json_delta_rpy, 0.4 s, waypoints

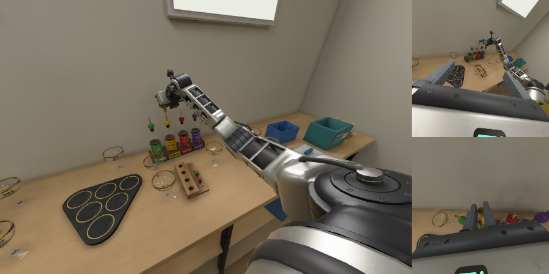R 712 -335 308, 82 -2 -57, -2 -100 0, 14. L 344 237 568, 52 -78 -33, -78 -60 19, 110. Base. Head -42 32. Camera 107 -59 527, 63 -56 -53, -67 -75 0

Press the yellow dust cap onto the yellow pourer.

{"right": {"position": {"x": 0.7, "y": -0.5, "z": -23.5}, "rotation": {"roll": 0.0, "pitch": -0.1, "yaw": 0.0}, "grip": 0.00}, "left": {"position": {"x": -0.1, "y": -0.2, "z": 0.1}}, "head": {"pan": -0.1, "tilt": 0.0}}
